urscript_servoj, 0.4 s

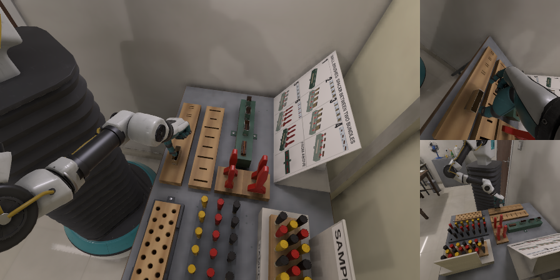R joints -42 42 124 25 -38 -12, 266 -331 65, 12 -18 -98, 83 55 0, 44, tips 15 7 124, 15 87 126, 6 44 74, -10 41 66, -21 40 59. Torso joints 450. Base. Camera 14 -706 704, 43 39 -81, 70 -71 3
servoj([-0.7275, 0.7254, 2.1627, 0.4416, -0.6593, -0.2152])
rq_move(139)
set_thumb([0.015, 0.007, 0.124])
set_index([0.015, 0.087, 0.126])
set_middle([0.006, 0.044, 0.074])
set_ring([-0.010, 0.041, 0.066])
set_little([-0.021, 0.040, 0.059])
set_torso([0.450])
set_base([0.000, 0.000, 0.0000])

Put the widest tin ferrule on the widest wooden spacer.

servoj([-0.7994, 0.6027, 2.1509, 0.1689, -0.5739, -0.2192])
rq_move(140)
set_index([0.016, 0.087, 0.126])
set_ring([-0.010, 0.040, 0.066])
set_little([-0.021, 0.040, 0.060])
set_base([0.000, 0.000, 0.0004])
